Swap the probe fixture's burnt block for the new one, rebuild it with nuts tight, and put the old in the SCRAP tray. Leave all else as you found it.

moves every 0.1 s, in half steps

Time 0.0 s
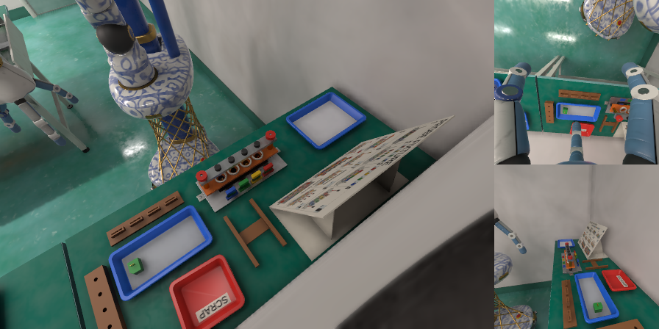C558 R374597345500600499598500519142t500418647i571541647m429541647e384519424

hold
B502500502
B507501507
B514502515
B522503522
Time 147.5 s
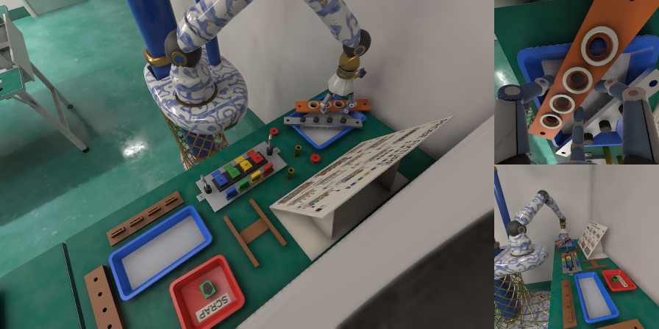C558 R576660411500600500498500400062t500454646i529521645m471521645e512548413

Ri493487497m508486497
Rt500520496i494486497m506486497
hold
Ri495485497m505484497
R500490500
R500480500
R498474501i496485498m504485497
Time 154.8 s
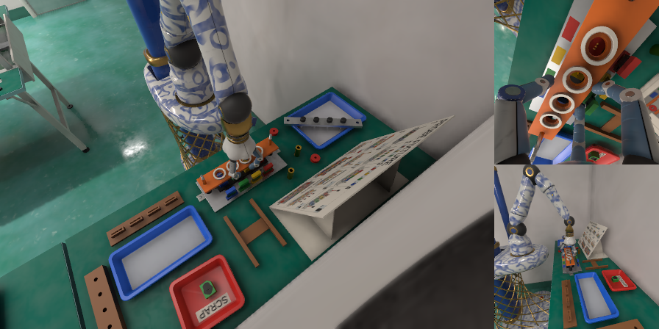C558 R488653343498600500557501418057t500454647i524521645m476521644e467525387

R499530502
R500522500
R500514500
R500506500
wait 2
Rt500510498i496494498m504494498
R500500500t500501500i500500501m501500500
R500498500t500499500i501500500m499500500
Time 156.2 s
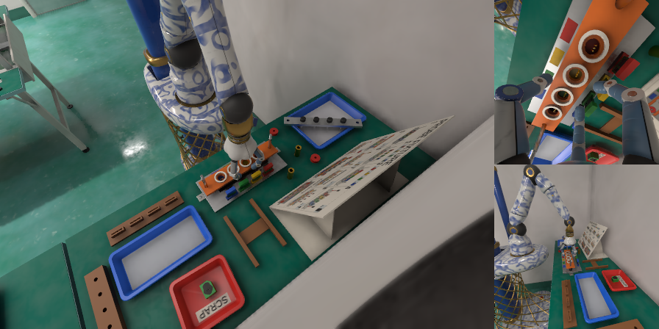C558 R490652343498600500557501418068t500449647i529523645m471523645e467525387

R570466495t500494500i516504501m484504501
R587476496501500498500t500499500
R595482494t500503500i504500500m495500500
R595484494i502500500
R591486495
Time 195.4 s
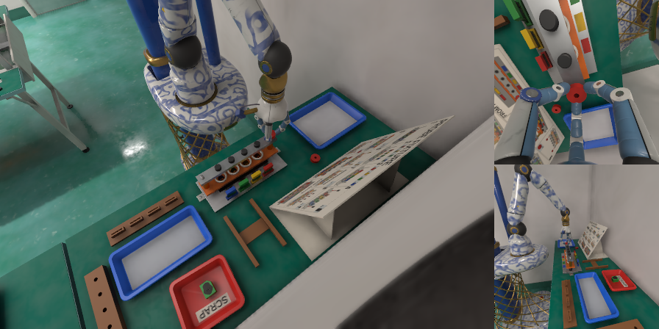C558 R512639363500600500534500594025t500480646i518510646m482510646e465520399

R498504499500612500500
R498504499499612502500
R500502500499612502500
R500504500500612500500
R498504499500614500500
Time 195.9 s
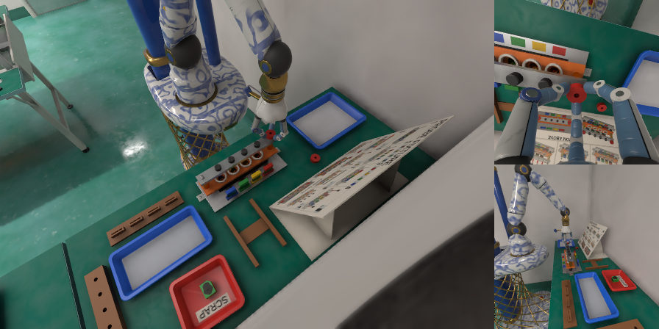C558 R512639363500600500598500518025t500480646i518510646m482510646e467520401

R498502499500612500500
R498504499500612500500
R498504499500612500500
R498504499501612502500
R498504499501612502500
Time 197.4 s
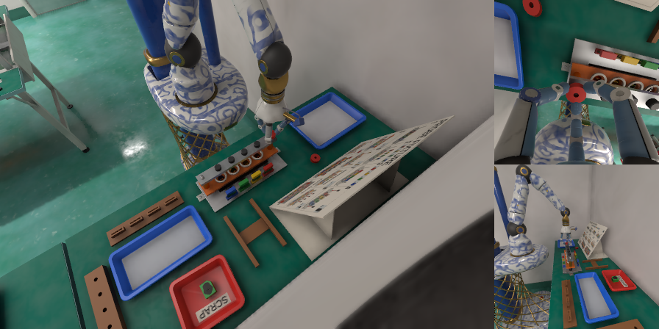C558 R512639363500600500402500481025t500479646i519510646m482509646e473521408

R498504499500566500500
R498502499500526500500
hold
hold
Rt500508497i491496496m509494496
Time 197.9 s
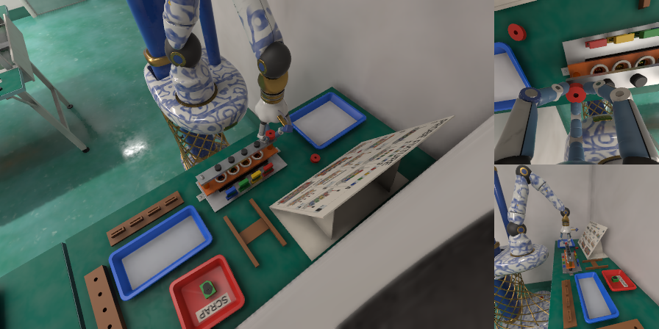C558 R512639363501600500401501510025t500479646i518510646m482509646e474521409

R499500502499496502500t500503499i497499499m503498499
R499500502499472502500t500499500i501500500m499500500
R498502499500444500500t500499500i501501500m499501500
R498502499502416499500t500498500i501501500m498501500
R500500500502396501500t500498500i502501500
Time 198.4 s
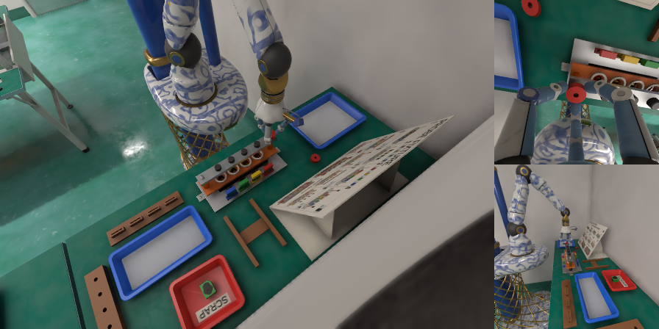C558 R512639363500600500407500462030t500476647i520511646m480510646e473521408

R500498500500386500500t500497500i503502500m497502500
R500498500501386498500t500497500m497503500
R500500500501386498500i502502500m497503500
R500500500501386498500i502501500
R500500500502386501500
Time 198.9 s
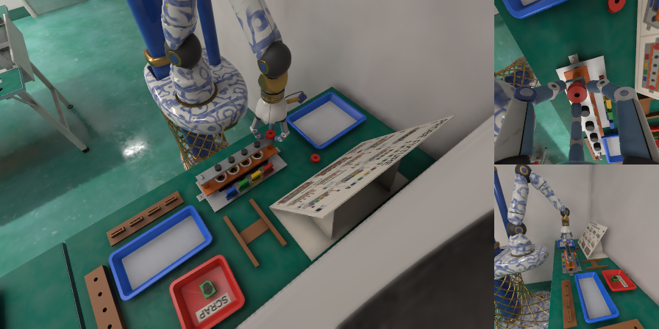C558 R512639363500600500490500401038t500473647i523513646m476513646e470521405

R500500500502386501500m499501500
R500500500501386498500t500499500
R498500499501386498500
R500500500500386500500
R501500498500386500500
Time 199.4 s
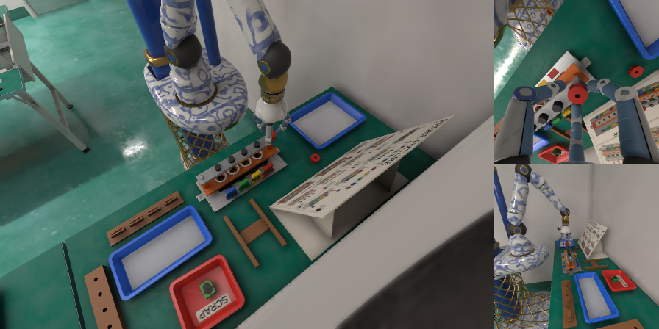C558 R512639363500600499583500444040t500472647i524513646m476514646e468520403

R501500498502386499500
R500498500502386499500
R500500500500386500500
R500500500500386500500
R500500500500386500500
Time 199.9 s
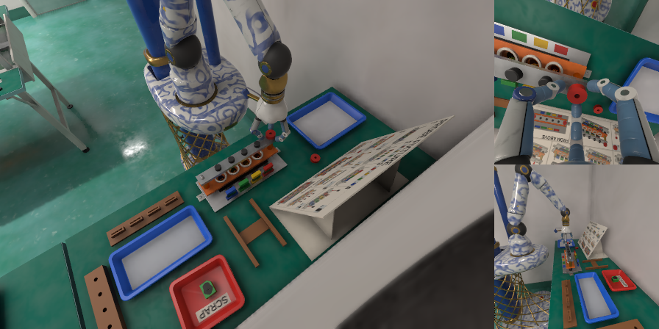C558 R512639363500600500588500547040t500472647i524513646m476514646e466520400

R500500500501386498500
R499500502501386498500
R500500500500386500500
R500498500500386500500
R500498500501386498500e497500497
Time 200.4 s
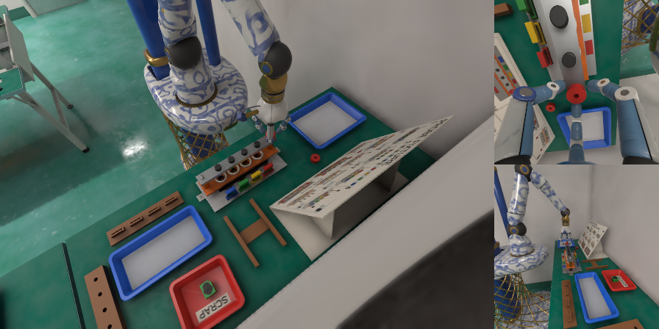C558 R512639363500600500500500600040t500472647i524513646m476514646e464521398

R500500500501386498500
R500500500500394500500
R500500500500434500500
hold
R500500500500496500500
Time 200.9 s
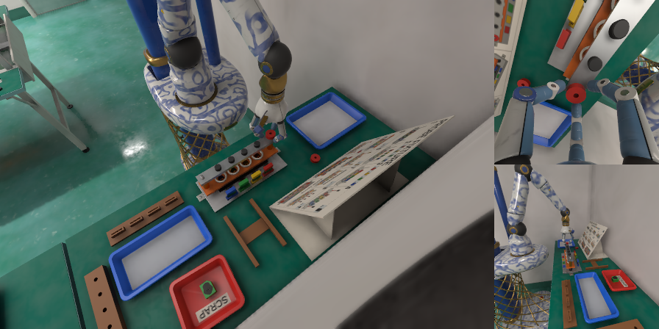C558 R512639363500600500442500582040t500472647i524513646m476514646e464521397

hold
hold
Rt500503500i499500500m502499500
Rt500508500i494497500m507496500
Rt500512500i491495500m510494500
Rt500511500i491495500m510494500
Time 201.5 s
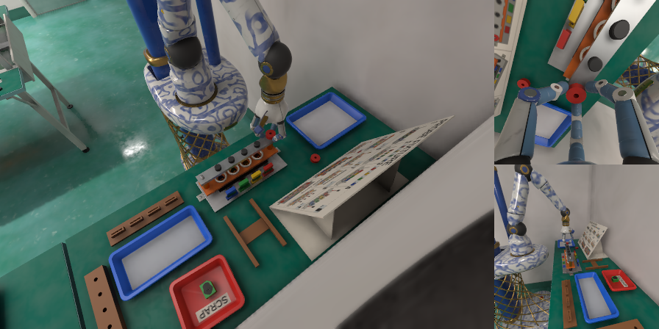C558 R512639363500600500442500582029t500478647i520511646m480511647e464521397

Rt500501499i500500499m501499499
Rt500504497i496498497m506496496
Rt500508495i491495494m511493493
Rt500511495i488493494m513492493
R500498500500508500500i489493495
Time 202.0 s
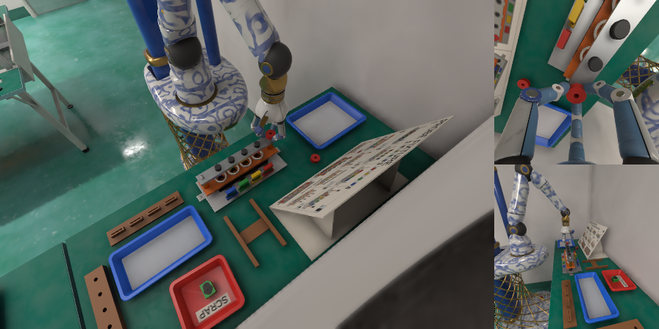C558 R512639363500600500442500582026t500479646i518511645m482511646e464521397

R500498500500548500500
R498498499500588500500i490494495
R498498499500606500500t500509496i491495496m510492495
R498498499499610502500t500510495i490494495m511491494
R498498499499610502500
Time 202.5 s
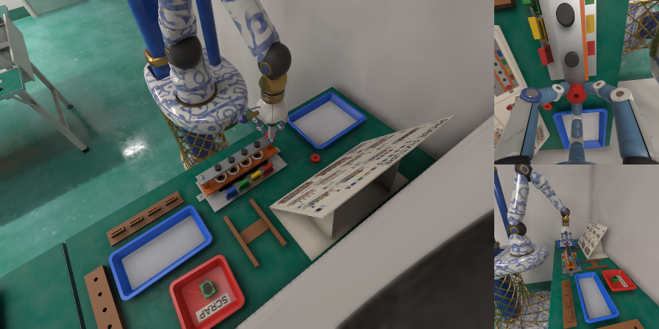C558 R512639363500600500514500599025t500480646i518510645m482511646e465520399

R500498500499612502500
R500498500500612500500
R498498499500610500500
R498498499499610502500
R498498499499612502500
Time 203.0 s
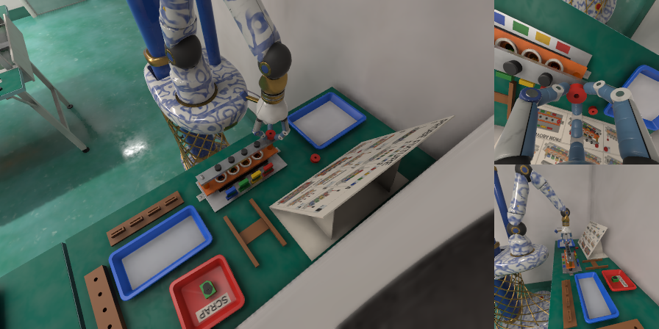C558 R512639363500600500593500538025t500480646i518510645m482511646e467520401

R498498499499610502500
R498498499500612500500
R498498499500612500500
R498498499499610502500
R498498499499610502500i489494495m510489494
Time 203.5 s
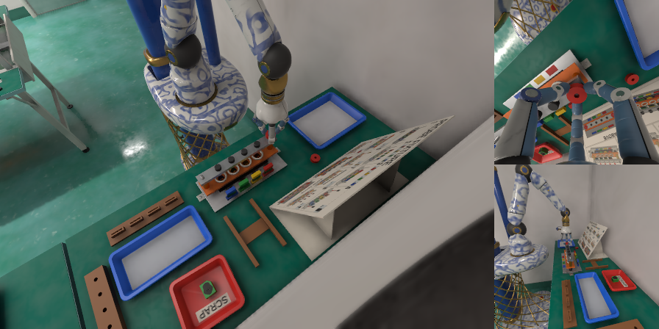C558 R512639363500600500579500439025t500480646i518510645m483511646e468521402

R498498499499612502500
R498498499500610500500
R498498499500610500500
R498498499499610502500
R500498500499610502500
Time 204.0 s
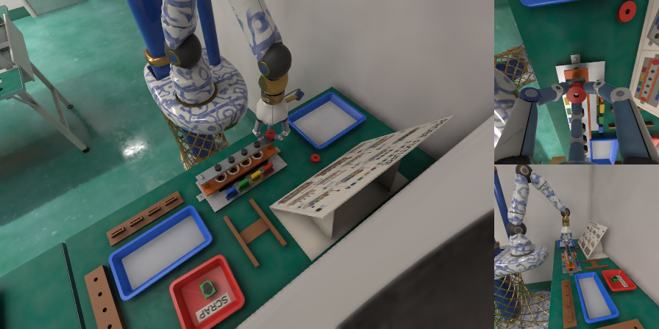C558 R512639363500600500487500401025t500479646i518510645m482510646e470521404

R500498500499610502500e512500516
R499498502500610500500
R499498502498610499500
R500498500499612502500
R500498500499612502500
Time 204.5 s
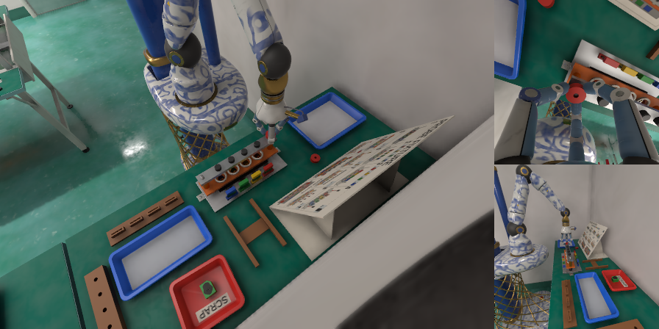C558 R512639363500600500407500462025t500479646i518510645m482510646e473521408

R500498500499602502500
R500498500500562500500
R500498500500522500500
hold
Ri491494496
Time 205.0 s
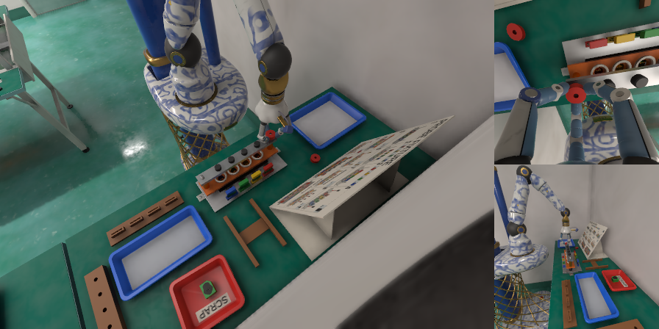C558 R512639363500600500401500510025t500479646i517510645m482510646e474521409

R500498500500500500500
hold
Rt500505498i495497498m505495497
R500496500t500499500i499500500m500499500
R500496500500486500500i501501500m499500500
R500498500500458500500t500499500i501501500m499501500
R500498500500430500500t500498500i502501500m499501500
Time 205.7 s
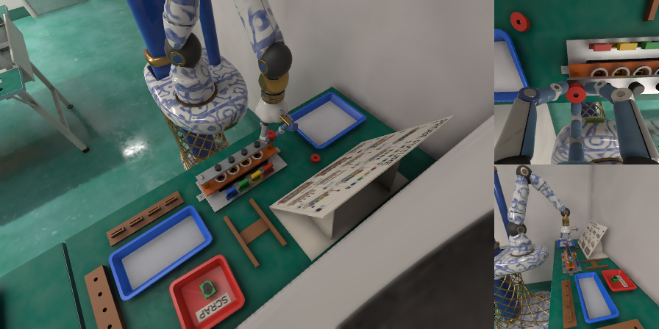C558 R512639363500600500401500489030t500477646i519512646m480511646e474521409

R500500500501404498500t500497500i502501500m498502500
R500500500501390498500t500496500i503501500m497502500
R500500500500388500500t500498500m497502500
R500500500500386500500t500498500i503501500
R500500500502386499500
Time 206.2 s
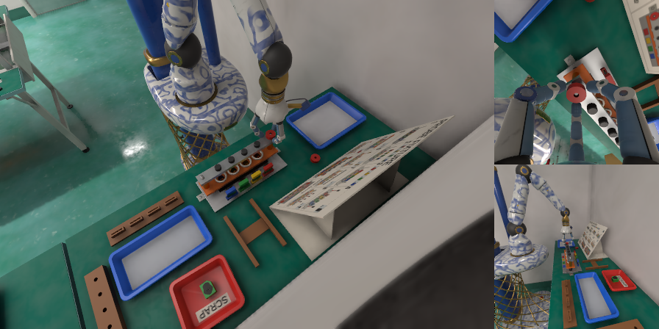C558 R512639363500600500459500409037t500473646i523513646m477513647e471521406

R500498500502386499500m499501500
R500498500500386500500
R500500500500386500500
R500500500502386499500
R500500500502386499500
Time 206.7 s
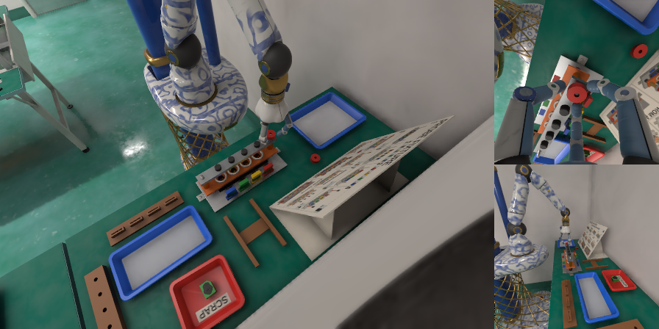C558 R512639363500600500561500420039t500472646i524513646m476514647e469520403

R500500500500386500500
R500500500500386500500
R500500500501386498500
R498500499501386498500
R498500499500386500500
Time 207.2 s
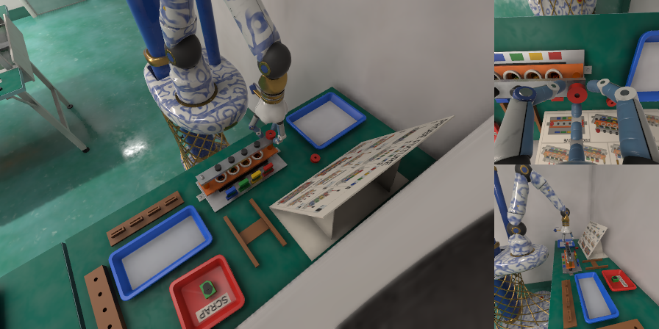C558 R512639363500600500599500516039t500472646i524513646m476514647e467520401

R500500500500386500500
R500500500500384500500
R500500500500386500500
R500500500502386501500e499500498
R500500500502386499500
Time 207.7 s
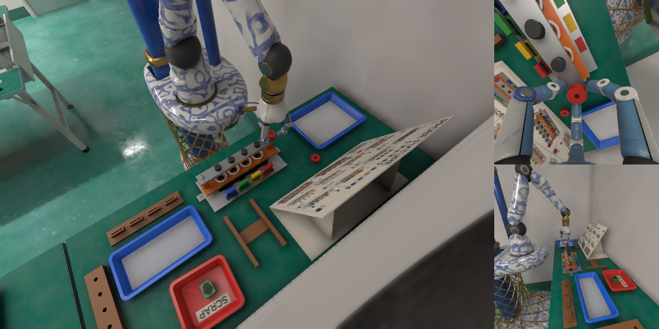C558 R512639363500600500532500595039t500472646i524513646m476514647e466521399

R499500502501386498500
R498498499501386498500
R500498500500386500500
R500500500500412500500
R500500500501458498500
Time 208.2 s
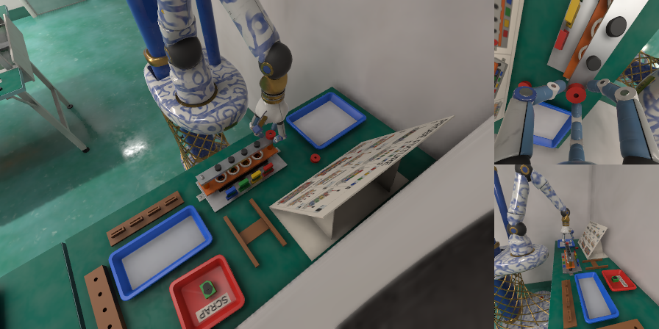C558 R512639363500600500444500583039t500472646i524513646m476514647e464521397

hold
R500500500500500500500
hold
hold
Rt500505500i496498500m505497500
Rt500511500i491495500m510494500
